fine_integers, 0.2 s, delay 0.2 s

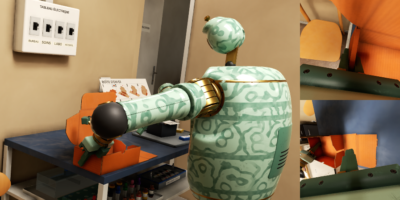R 432 -13 976, 22 56 -80, 12 -83 -55, 0. L 445 304 903, 57 -1 -82, -4 -100 -1, 9. Base. Camera -373 1201 1317, 53 -84 -14, -83 -55 12
43238,-1271,97602,-25208,-646,-3338,0,44521,30387,90341,29927,-644,9448,891,0,0,0

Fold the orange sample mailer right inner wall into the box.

43373,-7767,93626,-24277,-918,-3529,0,44639,30493,89983,29874,-666,9709,0,-14,1,-2
